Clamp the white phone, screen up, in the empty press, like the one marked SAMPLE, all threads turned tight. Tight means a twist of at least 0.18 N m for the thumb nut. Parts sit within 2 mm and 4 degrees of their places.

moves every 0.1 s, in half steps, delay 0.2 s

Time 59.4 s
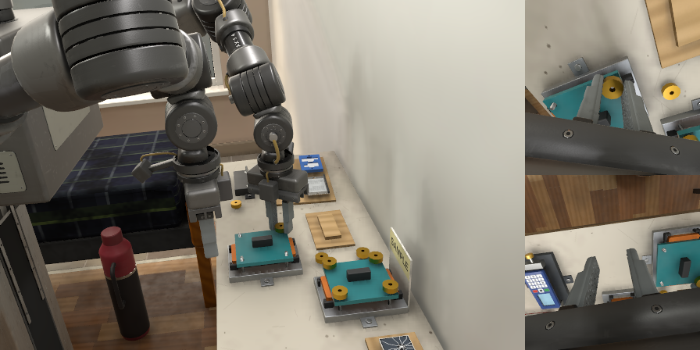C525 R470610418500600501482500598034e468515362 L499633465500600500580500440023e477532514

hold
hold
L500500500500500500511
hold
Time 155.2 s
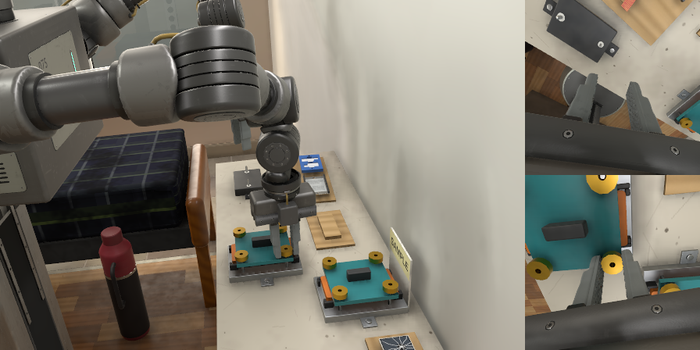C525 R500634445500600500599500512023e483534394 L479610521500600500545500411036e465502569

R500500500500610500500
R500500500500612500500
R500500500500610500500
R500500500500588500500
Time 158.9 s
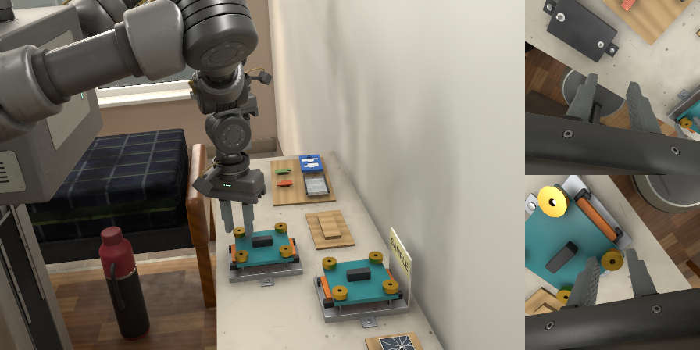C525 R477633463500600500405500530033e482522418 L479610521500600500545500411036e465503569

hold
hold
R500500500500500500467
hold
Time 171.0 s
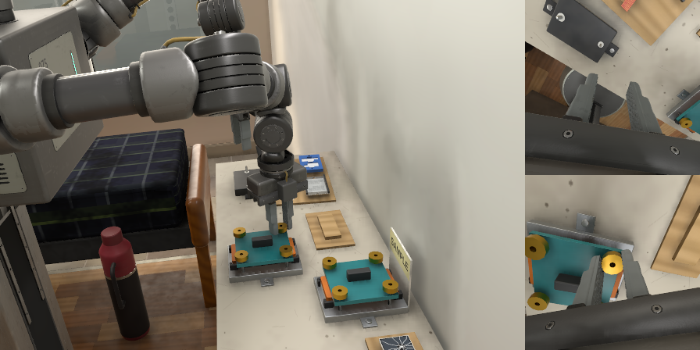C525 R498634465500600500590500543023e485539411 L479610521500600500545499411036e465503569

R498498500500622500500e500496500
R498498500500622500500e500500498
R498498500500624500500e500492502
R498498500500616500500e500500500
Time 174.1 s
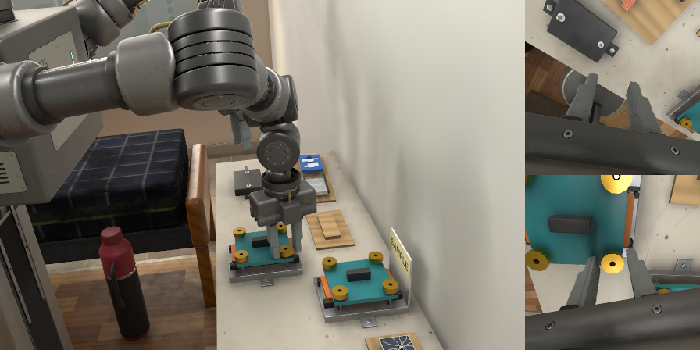C525 R500633445500600500593500536033e483530396 L479610521500600500545499411036e465503569

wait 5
R498500500500500500467
hold
R500500500
R498500500
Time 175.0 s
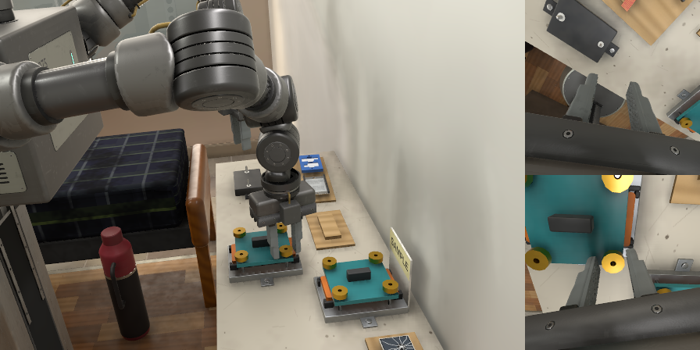C525 R500633445500600500594500535028e483530396 L479610521500600500545500411036e465503569

hold
hold
R498500500500522500500
R498500500500558500500
R498500500500588500500
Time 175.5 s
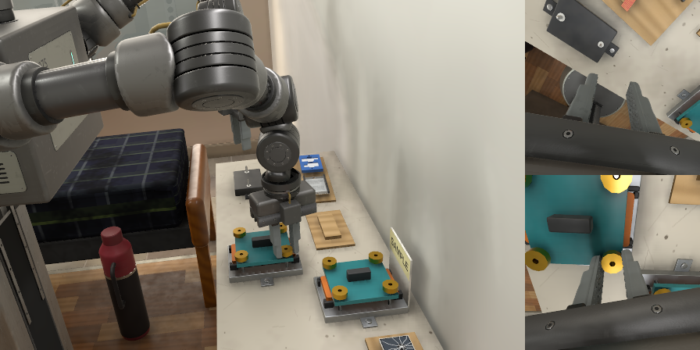C525 R500633445500600501594500535023e483531395 L479610521500600500545500411036e465503569

R498500500500602500500
R498500500500604500500e501520492
R498502500500604500500
R498502500500584500500
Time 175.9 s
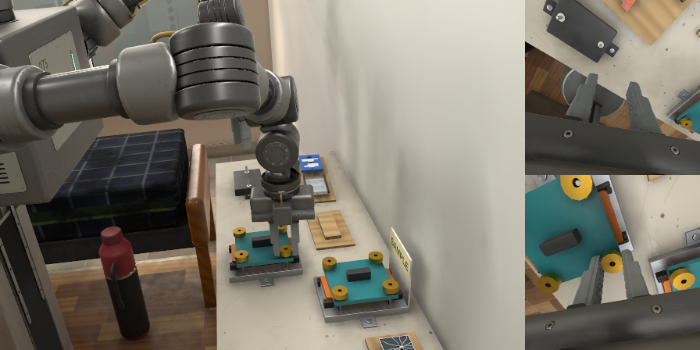C525 R500633445500600500599500487023e483534394 L479610521500600500545500411036e465503569

R498502500500548500500
hold
hold
hold
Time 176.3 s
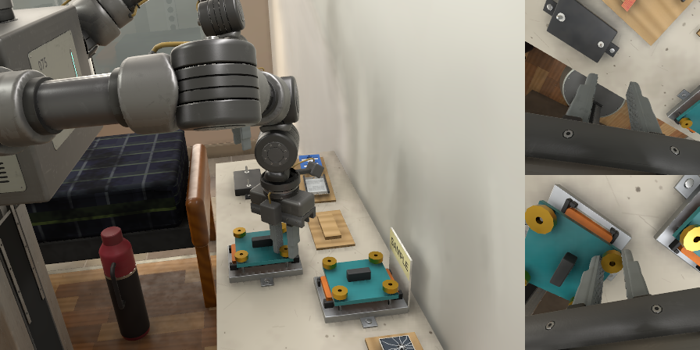C525 R500633445501600500579500438023e483537393 L479610521500600500545500411036e465502569

R498502500500504502513
hold
hold
R500500500
hold
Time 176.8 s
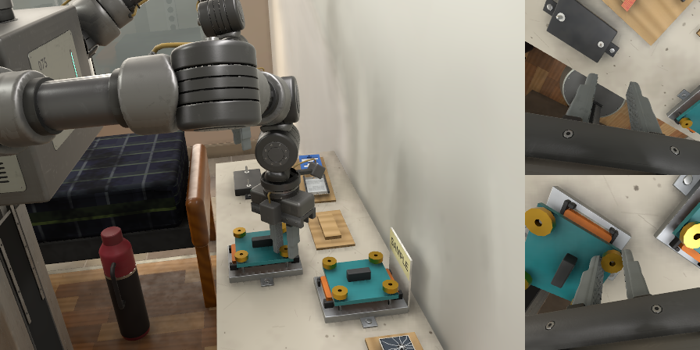C525 R500634445500600500578500437030e483537393 L479610521500600500545500411036e465502569

hold
R500486500
R500462500
R497438495500498498500e492448488
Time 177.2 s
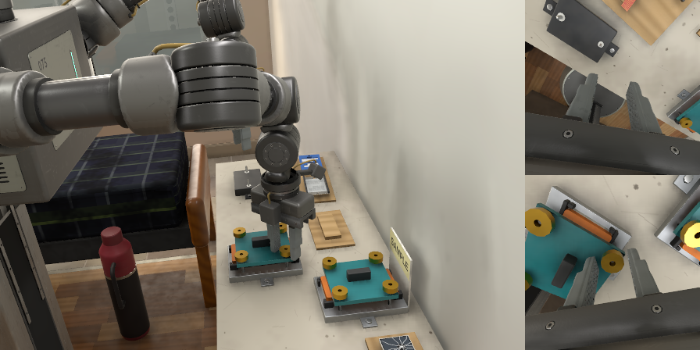C525 R500634445500600500577500436036e483537393 L479610521500600500545500411036e465502569

R490424488500496500500
R479420472500492500500
R466420451500488500500
R457424435500486500500e463424434
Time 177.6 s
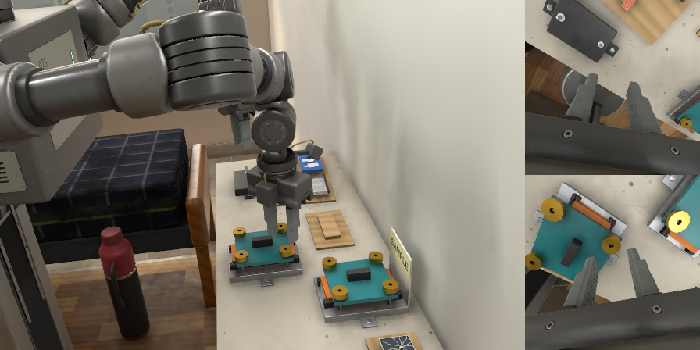C525 R499622443500600500578500438036e482529391 L479610521500600500545500411036e465502569

R452428430500484502500e455420433
R456436439500486502500
R464450453500488502500
R477466469500492500500
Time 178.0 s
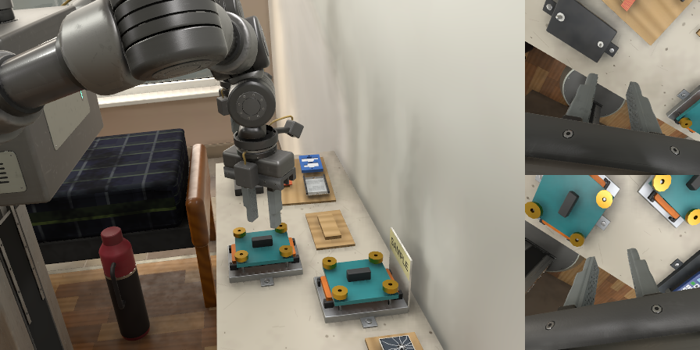C525 R491607431501600500584500446036e475515379 L479610521500600500545500411036e465502569

hold
hold
hold
hold
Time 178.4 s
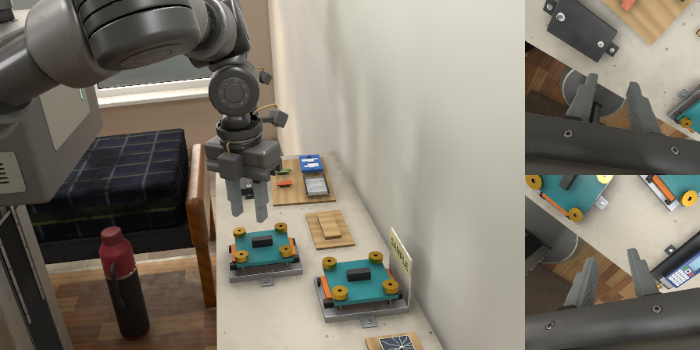C525 R487601426501600500586500449036e470510371 L479610521500600500545500411036e465502569

hold
hold
hold
hold
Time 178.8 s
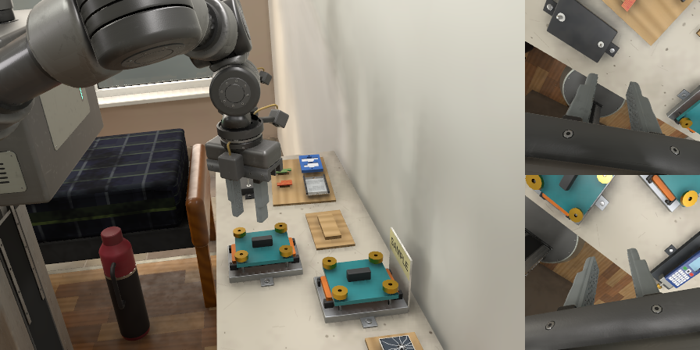C525 R487601426501600500586500449036e470510371 L479610521500600500545500411036e465502569

hold
hold
hold
hold
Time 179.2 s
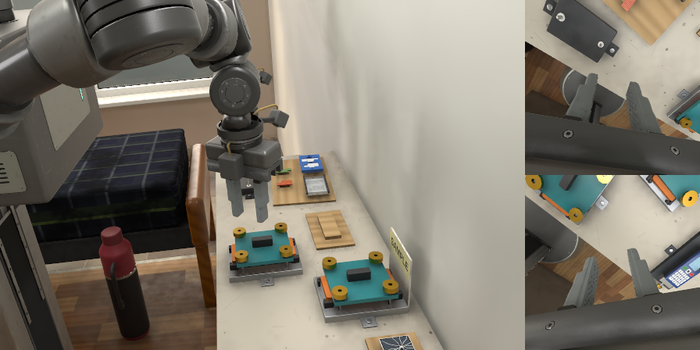C525 R487601426501600500586500449036e470510371 L479610521500600500545500411036e465502569

hold
hold
hold
hold
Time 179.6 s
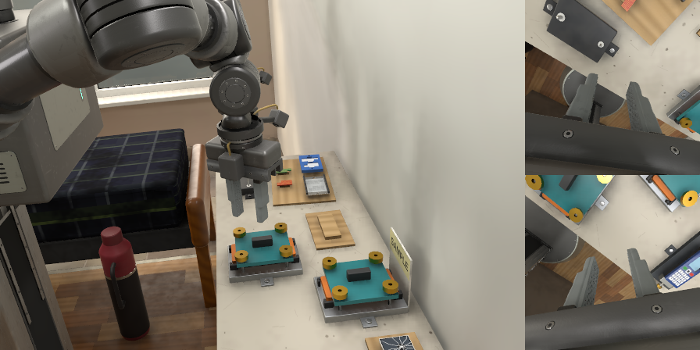C525 R487601426501600500586500449036e470510371 L479610521500600500545500411036e465502569

done
